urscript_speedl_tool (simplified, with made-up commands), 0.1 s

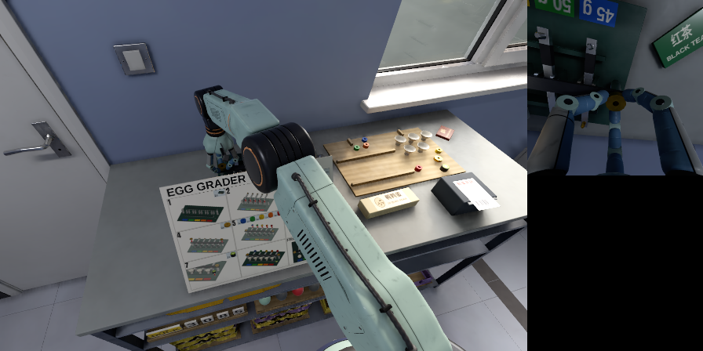R -143 626 608, 0 100 0, -99 0 14, 22, tips 0 -19 146, 18 10 146, -16 9 146. Base. Head -15 48. Camera 704, 0 74 67, 100 0 0

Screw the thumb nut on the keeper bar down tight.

speedl(in_tool([-0.005, 0.010, 0.002, 0.08, -0.03, 2.13]), a=5)
rq_move(242)
set_thumb([0.000, 0.000, 0.000])
set_index([0.000, 0.000, 0.000])
set_middle([0.000, 0.000, 0.000])
set_base([0.000, 0.000, 0.00])
set_head([0.00, 0.00])
